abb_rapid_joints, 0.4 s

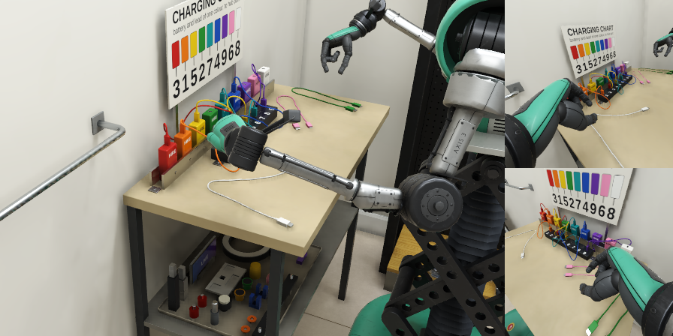R joints 5 34 16 103 78 -82 -8, 442 -289 143, -14 56 -82, 95 31 5, 14, tips 15 26 124, 15 67 126, 7 44 74, -10 40 66, -21 39 60. L joints 7 29 22 96 90 -82 -36, 456 304 162, 7 -62 -78, -79 45 -42, 8, tips 15 -31 125, 15 -64 125, 6 -44 74, -10 -40 66, -21 -39 60. Torso joints 309. Base. Camera 13 1311 744, 33 -80 -50, -91 -40 4
T_ROB_R: MoveAbsJ [4.8,34.4,16.0,103.0,78.1,-81.6,-7.7], vmax, fine, tool0;
T_ROB_R: g_MoveTo 14.3;
T_ROB_R: Set_thumb [14.9,26.0,124.4];
T_ROB_R: Set_index [15.4,67.0,125.6];
T_ROB_R: Set_middle [6.6,43.5,74.1];
T_ROB_R: Set_ring [-9.9,39.9,66.2];
T_ROB_R: Set_little [-21.0,38.8,59.8];
T_ROB_L: MoveAbsJ [6.7,29.1,22.4,96.0,90.4,-81.8,-36.1], vmax, fine, tool0;
T_ROB_L: g_MoveTo 7.8;
T_ROB_L: Set_thumb [14.7,-30.8,124.8];
T_ROB_L: Set_index [15.2,-63.6,125.3];
T_ROB_L: Set_middle [6.4,-43.6,74.3];
T_ROB_L: Set_ring [-9.7,-39.9,66.2];
T_ROB_L: Set_little [-21.1,-39.1,59.8];
Set_torso [308.8];
Set_base [0.0,0.0,0.0];

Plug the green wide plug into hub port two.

T_ROB_R: MoveAbsJ [4.1,37.0,11.6,107.5,68.3,-84.1,12.3], vmax, fine, tool0;
T_ROB_R: Set_thumb [15.0,26.0,124.4];
T_ROB_R: Set_index [15.3,67.2,125.6];
T_ROB_R: Set_middle [6.6,43.5,74.2];
T_ROB_R: Set_ring [-10.0,39.9,66.1];
T_ROB_R: Set_little [-20.7,38.7,59.8];
T_ROB_L: Set_thumb [15.1,-31.5,124.8];
T_ROB_L: Set_index [14.9,-62.9,125.6];
T_ROB_L: Set_middle [6.3,-43.7,74.4];
T_ROB_L: Set_ring [-9.8,-40.1,65.5];
T_ROB_L: Set_little [-20.9,-39.2,59.9];
Set_base [0.0,-0.1,0.0];
